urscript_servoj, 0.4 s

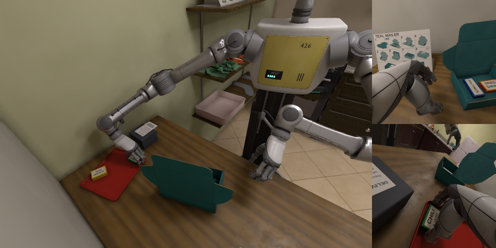R joints 34 59 -25 41 104 -91 -110, 527 -621 888, 1 2 -100, 9 100 2, 77, tips 11 4 134, 24 97 135, 7 98 135, -12 98 132. L joints 48 30 -81 129 5 -92 124, 491 -53 1021, 11 -46 -88, -97 -23 0, 58, tips 13 -14 134, 25 -88 135, 7 -88 135, -11 -88 131. Torso joints 859. Base. Camera 964 -83 1599, -69 -35 -63, -40 91 -7
servoj([0.5873, 1.0321, -0.4445, 0.7192, 1.8124, -1.5863, -1.9203]) # right
rq_move(66) # right
set_thumb([0.011, 0.004, 0.134]) # right
set_index([0.024, 0.097, 0.135]) # right
set_middle([0.007, 0.098, 0.135]) # right
set_ring([-0.012, 0.098, 0.132]) # right
servoj([0.8404, 0.5231, -1.4166, 2.2555, 0.0929, -1.5974, 2.1706]) # left
rq_move(113) # left
set_thumb([0.013, -0.014, 0.134]) # left
set_index([0.025, -0.088, 0.135]) # left
set_middle([0.007, -0.088, 0.135]) # left
set_ring([-0.011, -0.088, 0.131]) # left
set_torso([0.859])
set_base([0.000, 0.000, 0.0000])

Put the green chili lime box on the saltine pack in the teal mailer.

servoj([0.5873, 1.0239, -0.4541, 0.7168, 1.7976, -1.5704, -1.9222]) # right
rq_move(81) # right
set_thumb([0.012, 0.007, 0.134]) # right
set_index([0.025, 0.092, 0.135]) # right
set_middle([0.007, 0.093, 0.135]) # right
set_ring([-0.012, 0.094, 0.132]) # right
servoj([0.8435, 0.5208, -1.4140, 2.2528, 0.0982, -1.5979, 2.1693]) # left
rq_move(114) # left
set_thumb([0.012, -0.014, 0.134]) # left
set_ring([-0.011, -0.089, 0.131]) # left
set_torso([0.858])
set_base([0.000, 0.000, 0.0002])
